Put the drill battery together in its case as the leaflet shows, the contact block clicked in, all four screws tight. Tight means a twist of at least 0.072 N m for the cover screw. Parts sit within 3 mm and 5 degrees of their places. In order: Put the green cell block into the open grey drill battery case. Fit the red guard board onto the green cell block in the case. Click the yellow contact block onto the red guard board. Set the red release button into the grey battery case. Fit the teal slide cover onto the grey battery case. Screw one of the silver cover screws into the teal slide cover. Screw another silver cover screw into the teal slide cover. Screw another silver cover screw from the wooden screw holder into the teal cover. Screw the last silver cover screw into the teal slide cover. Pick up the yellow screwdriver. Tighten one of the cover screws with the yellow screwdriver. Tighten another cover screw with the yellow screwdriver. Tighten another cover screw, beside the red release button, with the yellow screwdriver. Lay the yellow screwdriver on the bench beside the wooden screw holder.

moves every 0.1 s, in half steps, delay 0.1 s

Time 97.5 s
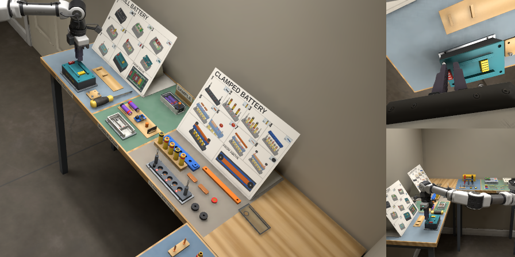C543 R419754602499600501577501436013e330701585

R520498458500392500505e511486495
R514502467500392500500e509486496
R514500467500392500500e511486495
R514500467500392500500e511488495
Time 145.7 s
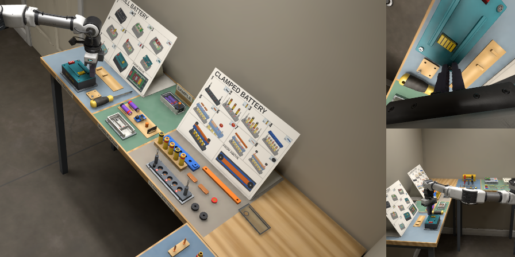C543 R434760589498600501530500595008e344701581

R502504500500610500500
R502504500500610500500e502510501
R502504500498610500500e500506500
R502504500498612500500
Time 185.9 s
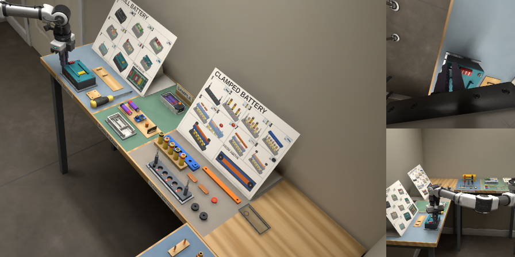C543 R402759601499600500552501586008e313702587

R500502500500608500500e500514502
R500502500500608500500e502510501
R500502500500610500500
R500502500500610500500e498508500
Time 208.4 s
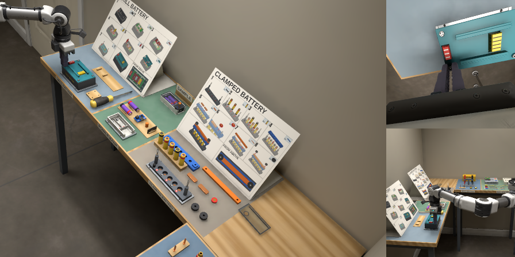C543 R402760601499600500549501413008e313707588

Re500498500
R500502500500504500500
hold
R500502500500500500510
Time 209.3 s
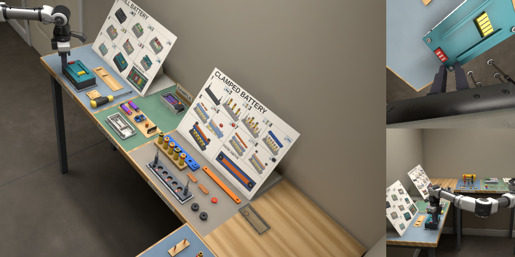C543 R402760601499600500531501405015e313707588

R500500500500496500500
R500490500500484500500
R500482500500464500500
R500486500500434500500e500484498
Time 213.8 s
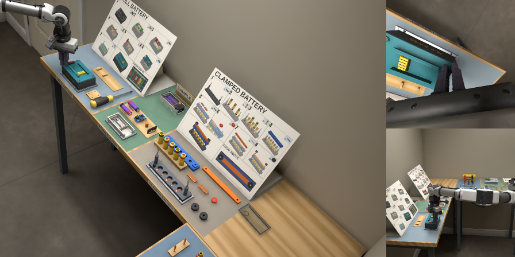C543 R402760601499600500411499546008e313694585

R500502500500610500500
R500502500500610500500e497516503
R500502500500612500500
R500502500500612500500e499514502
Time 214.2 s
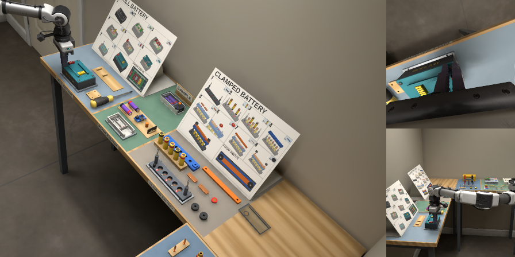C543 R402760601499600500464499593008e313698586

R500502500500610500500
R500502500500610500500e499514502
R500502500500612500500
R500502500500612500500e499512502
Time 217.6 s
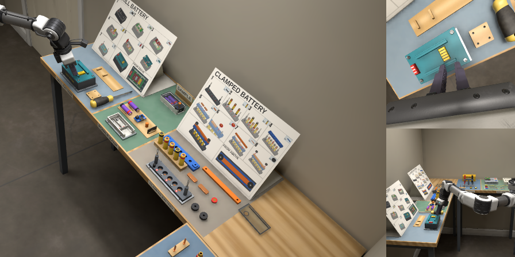C543 R420755581531591528547511412040e314704587

R541504459520488464500
R541502457522488464500
R541502457519488462500
R539502457519488462500
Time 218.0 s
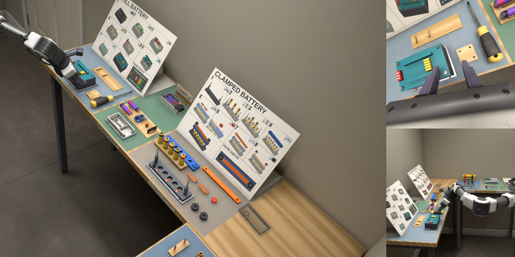C543 R428755572549576542556510418046e318709588

R539502457519490462500
R539502457519492460500
R541502457517492463500
R542510454511496477500
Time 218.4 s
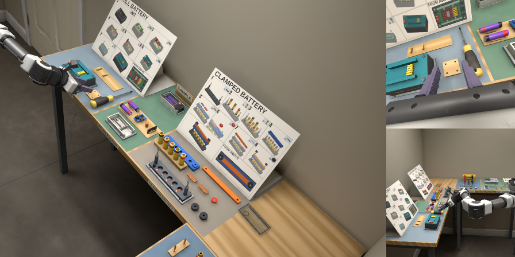C543 R437756562566550556564502423046e329717586

R542520454
R531526476
R518528498
R508518506
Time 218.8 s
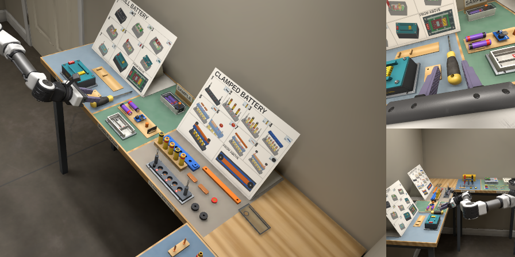C543 R444760556567547557565501424046e339722584

hold
hold
R505510505
R511522510500498500500
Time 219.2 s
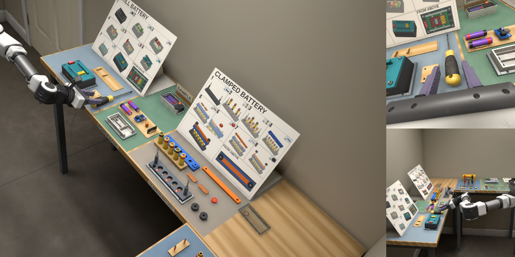C543 R445762556567547557564501424046e339723584

R512528514
R511528512
R509524510e502504500
R507518504
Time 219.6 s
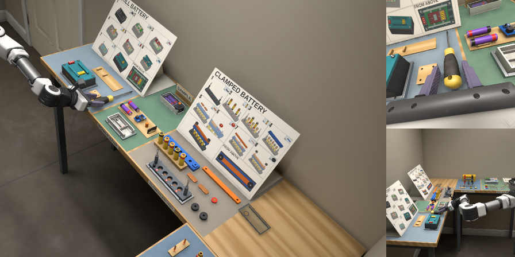C543 R447768559567547558565501424046e340725583

R502510501
R500504500
hold
R500500500500500500460
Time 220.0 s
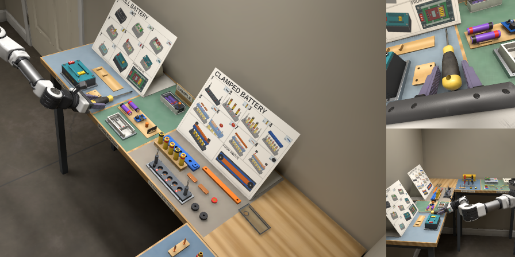C543 R448770559567547558565501424046e340725583

R500500500500500500460
R500500500500500500460
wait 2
R500500500500500500466
hold
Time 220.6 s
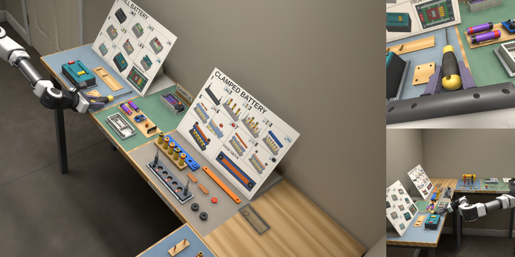C543 R448770559567547558565501424033e340725583

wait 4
R500474500
R500448500498498500500
R498426500492492500500
R498418499483486498500
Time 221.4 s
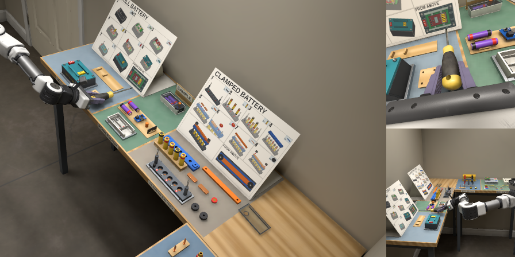C543 R447760559565549558567499426033e340721584

R495430497477482500500
R495448497473480499500
R496462499473478499500
R497468503473476499500
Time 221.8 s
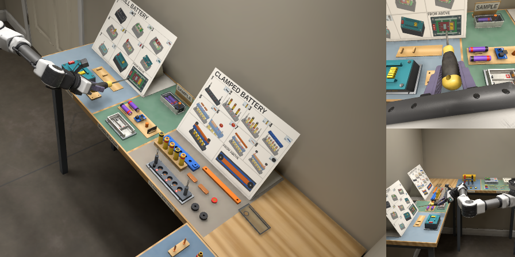C543 R446747559555561556579484440033e342719583

R497468503471476499500
R497468505471476501500
R496468507471476501500
R496468507471476499500
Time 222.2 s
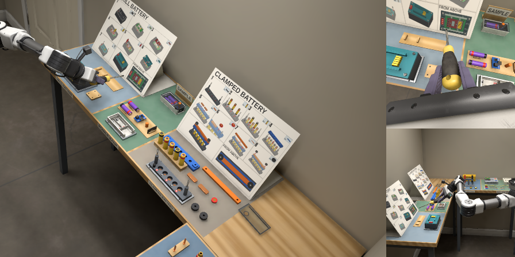C543 R446741560546572552587474458033e346719581

R496466509473476499500e508486498
R496466509473478499500e506462500
R497466511473478499500
R495466514471476499500
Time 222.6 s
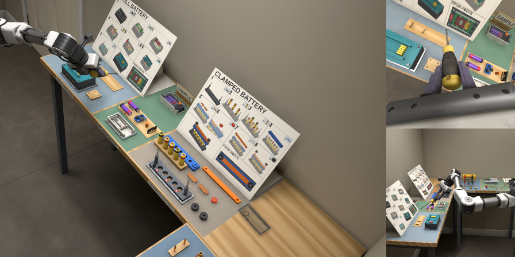C543 R445733562537583541593466483033e348715581

R496470516471476501500
R496470517471476501500
R497468519473476499500e477428506
R495468520473478499500e473428507
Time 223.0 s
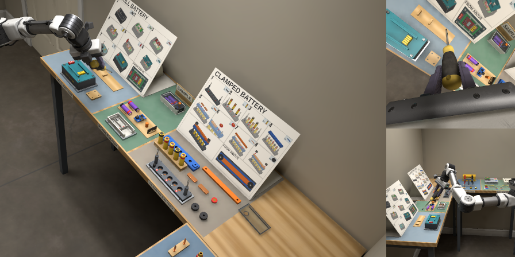C543 R444728566531590530594466505033e348709581

R491466523473476499500e484460502
R493474522471476499500e490474501
R494472526471476499500e490474501
R490472525471478499500e494490501
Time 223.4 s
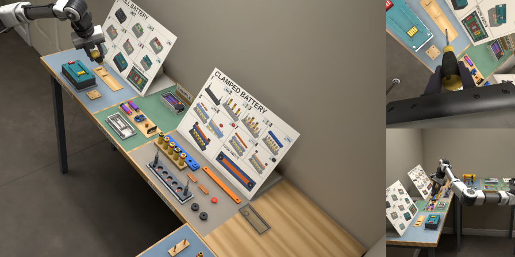C543 R443721571527595515591469529033e345701581

R490472527471478501500e500500500
R490476527471476501500e502500500
R490476527473476499500e496490501
R489476530473476499500e484478502
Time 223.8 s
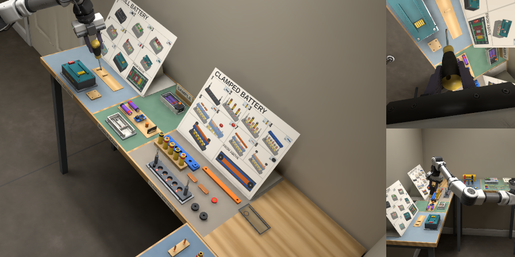C543 R441716576526597499584478550033e344701581

R487476530471478499500e486480501
R487480530471478499500e492494502
R486480533471476501500
R485484531473476501500
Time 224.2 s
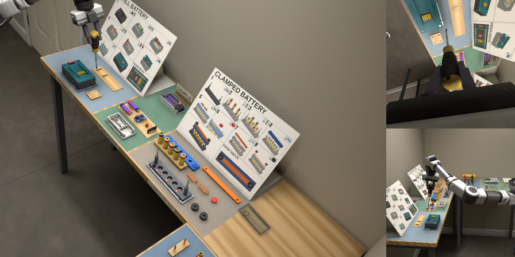C543 R437711584528594480571493570033e342699581

R486502526477480500500
R489520521481486499500
R495530512490492501500
R499530502
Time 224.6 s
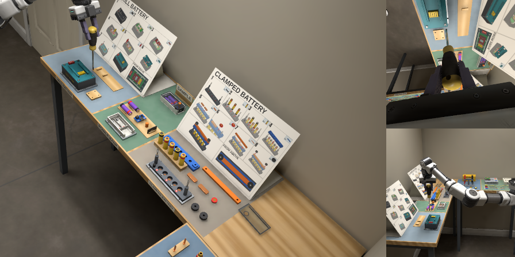C543 R435714588530591473565501576033e340703583

R500520500500500500500
hold
hold
hold
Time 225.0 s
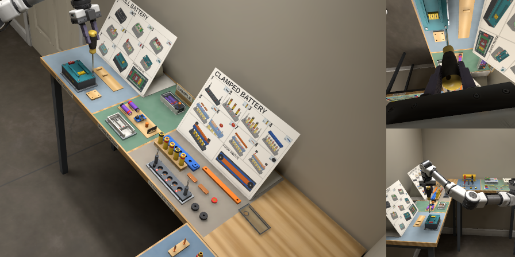C543 R435717588530591473565501576033e339705583

R500506498
R498512499
R498516500
R500514500
R500512500
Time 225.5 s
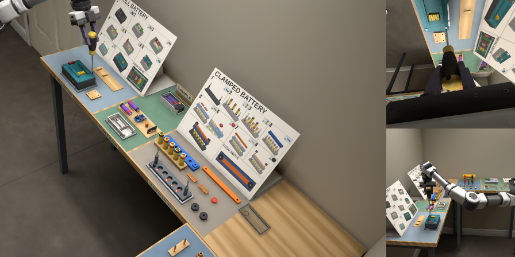C543 R435719588530591473565501576033e339707584

R500510500e492498502
R500508500e494496501
Re500504500
hold
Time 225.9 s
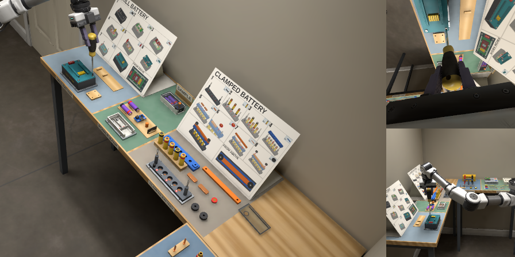C543 R435720587531591473565501576033e338707584

hold
R500508500498516500500
R500508500498532500500
R501508498499540502500
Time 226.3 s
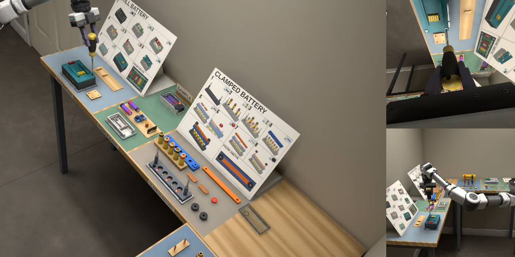C543 R435720588528591469573501568033e340707583

R501508498500540502500e524480488
R500508498500540500500e524472490
R500508498498538500500e526472487
R500506498500538502500e525470483
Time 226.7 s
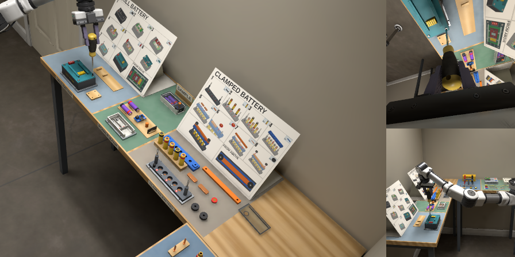C543 R435720587517591462590502544033e346701580

R500506498500540502500e530472480
R500506498498540500500e534476479
R500506498498540500500
R500506498500540500500e542480477
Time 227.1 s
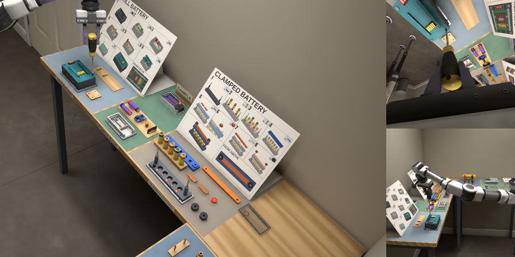C543 R434720587506591459598502517033e353696576

R500506498500538500500e537478476
R500506498500526500500
hold
hold
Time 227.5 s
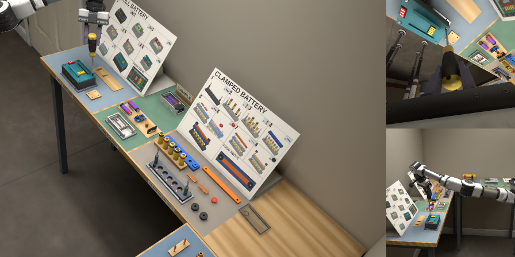C543 R434720587498591459600502500033e358693573

R500506500498502500500
hold
hold
R500504498498488500500
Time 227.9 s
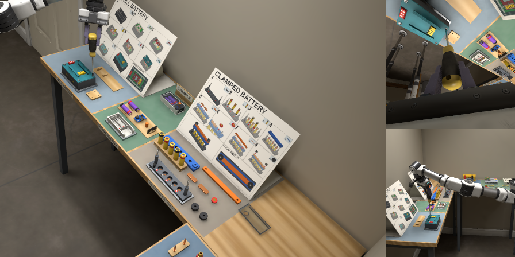C543 R434720587498591459600502500033e358693572

R500498500498478500500
R500484500498482500500
R496466501500490500500
R483460504500486500500
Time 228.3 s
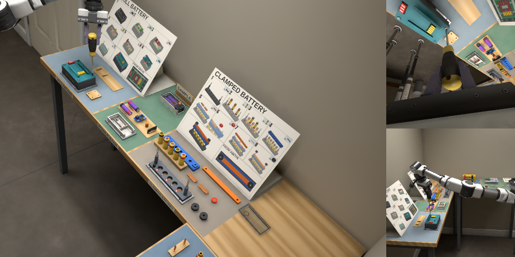C543 R434718587503591458599502511033e355692574

R466468513500478500500e447482520
R455484520500470500500e425490531
R450494521500466500500e414498534
R447498520500464500500e411502531
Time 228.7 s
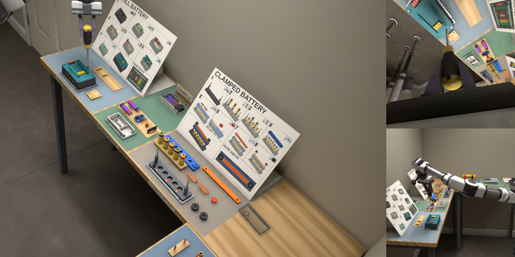C543 R427713590510591460596502529033e340690580

R447500520498464500500e415502524
R447500520498464500500
R448500521500466500500
R448500521500466500500
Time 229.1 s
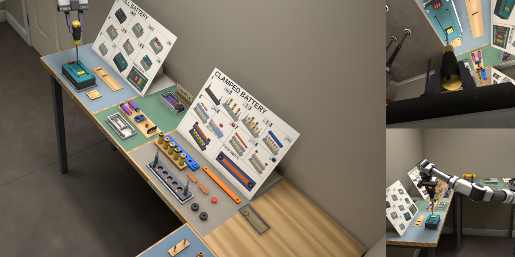C543 R415713595521591464584502554033e322690584

R449500519500466500500
R453502518500468500500e430496499
R459508517500472500500e442496498
R474516511498484500500e463504499
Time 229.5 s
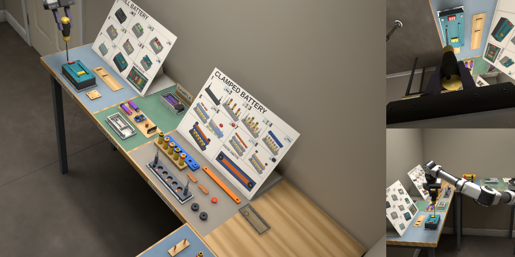C543 R404714599530591472567501575033e306690584

R491522504498494500500
R498516500500498502500
hold
hold
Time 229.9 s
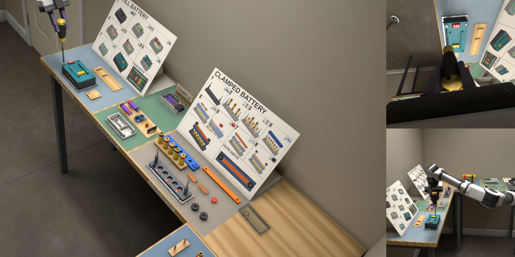C543 R403717600530591472564502577033e304692585

hold
R502506501
R503512503
R500516502500500498500
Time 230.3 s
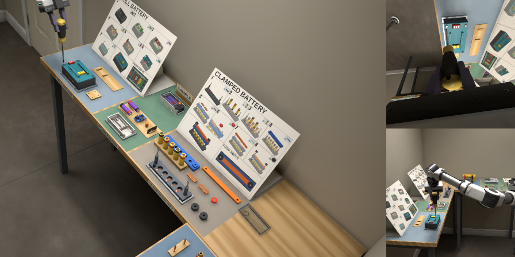C543 R403718600530591472564502577033e304692585

R500514502
R500512500
R500510500
hold
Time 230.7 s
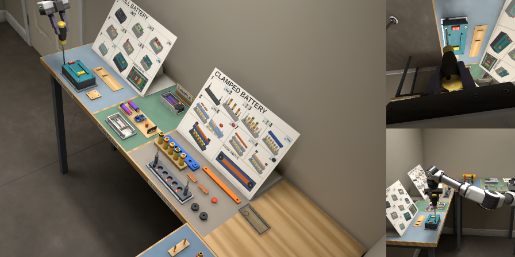C543 R403720600531591472564501577033e304694585

hold
hold
R502506500500516500500
R500506498500532500500
